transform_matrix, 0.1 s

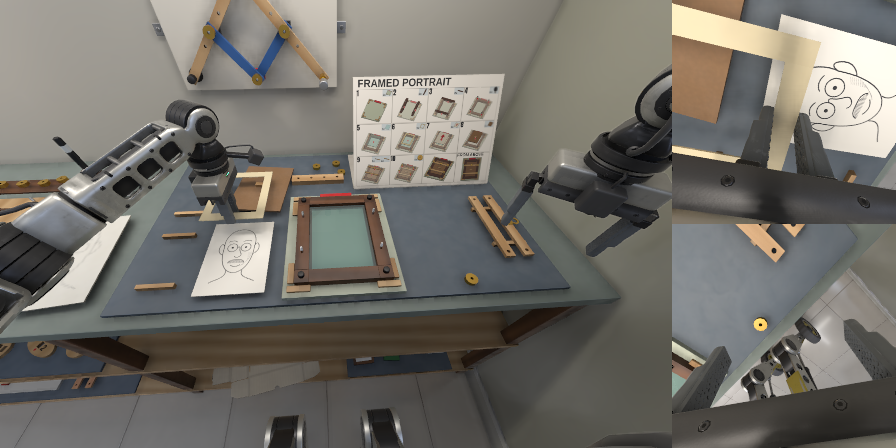R 349 -361 174, 0 0 -100, -57 -82 0, 110. L 519 210 76, -5 0 -100, -100 -1 5, 21. Base. Head -3 48. Camera 119 -5 471, 67 -4 -74, -6 -100 0
right matrix: 0.818 -0.575 0.003 0.349 -0.575 -0.818 0.002 -0.361 0.001 -0.003 -1.000 0.174; gripper: 0.110
left matrix: 0.007 -0.999 -0.048 0.519 -1.000 -0.007 0.003 0.210 -0.004 0.048 -0.999 0.076; gripper: 0.021
base: 0.000 0.000 0.000
head: -0.060 0.837

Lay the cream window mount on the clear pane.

left matrix: -0.002 -0.997 -0.074 0.495 -1.000 0.002 0.006 0.161 -0.005 0.074 -0.997 0.082; gripper: 0.019
